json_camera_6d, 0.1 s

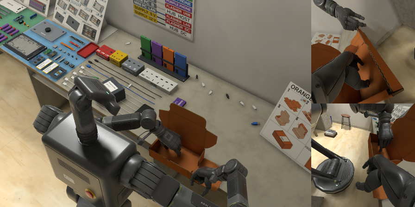R 180 362 1678, -29 81 51, -62 -56 55, 32, tips 15 14 124, 15 80 125, 6 44 74, -10 40 66, -21 39 60. L 81 224 1841, 18 52 83, -81 -40 43, 35, tips 13 -11 124, 15 -78 125, 6 -44 73, -10 -40 65, -21 -39 59. Base. Camera 2299, -3 -68 -73
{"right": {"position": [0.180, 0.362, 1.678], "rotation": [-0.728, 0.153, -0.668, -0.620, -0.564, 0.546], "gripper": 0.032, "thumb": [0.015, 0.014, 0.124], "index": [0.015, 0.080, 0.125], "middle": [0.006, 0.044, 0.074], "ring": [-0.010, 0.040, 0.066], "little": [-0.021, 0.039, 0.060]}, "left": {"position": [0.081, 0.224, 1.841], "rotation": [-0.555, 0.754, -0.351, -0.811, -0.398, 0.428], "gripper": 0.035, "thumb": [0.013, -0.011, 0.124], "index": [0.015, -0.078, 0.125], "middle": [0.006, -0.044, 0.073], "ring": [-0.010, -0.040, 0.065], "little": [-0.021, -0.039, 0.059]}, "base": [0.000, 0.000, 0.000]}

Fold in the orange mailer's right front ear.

{"right": {"position": [0.201, 0.341, 1.692], "rotation": [-0.708, 0.241, -0.664, -0.669, -0.531, 0.520], "gripper": 0.033, "thumb": [0.015, 0.014, 0.124], "index": [0.015, 0.080, 0.125], "middle": [0.006, 0.044, 0.075], "ring": [-0.010, 0.040, 0.067], "little": [-0.021, 0.040, 0.060]}, "left": {"position": [0.078, 0.233, 1.854], "rotation": [-0.558, 0.748, -0.359, -0.811, -0.398, 0.430], "gripper": 0.020, "thumb": [0.016, -0.021, 0.124], "index": [0.016, -0.072, 0.125], "middle": [0.006, -0.043, 0.070], "ring": [-0.010, -0.040, 0.062], "little": [-0.020, -0.039, 0.056]}, "base": [0.000, 0.000, 0.000]}
